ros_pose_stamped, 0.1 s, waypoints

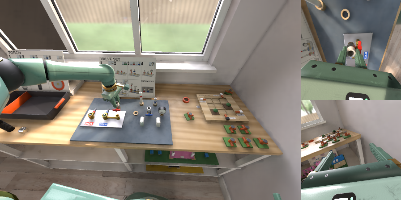R 237 -531 31, 98 -20 -7, -20 -98 -3, 110. L 528 288 129, 1 -1 -100, -99 13 -1, 25. Camera 146 15 596, 69 12 -71, 18 -98 0
right_pose: {position: {x: 0.2370, y: -0.5309, z: 0.0305}, orientation: {x: 0.726, y: -0.087, z: 0.680, w: 0.057}}
right_gripper: {position: 0.1100}
left_pose: {position: {x: 0.5280, y: 0.2881, z: 0.1291}, orientation: {x: -0.659, y: 0.752, z: -0.006, w: 0.000}}
left_gripper: {position: 0.0247}

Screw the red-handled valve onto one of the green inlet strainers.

right_pose: {position: {x: 0.2370, y: -0.5311, z: 0.0304}, orientation: {x: 0.726, y: -0.087, z: 0.679, w: 0.057}}
left_pose: {position: {x: 0.4992, y: 0.3786, z: 0.1420}, orientation: {x: -0.659, y: 0.752, z: 0.003, w: 0.000}}
left_gripper: {position: 0.0146}
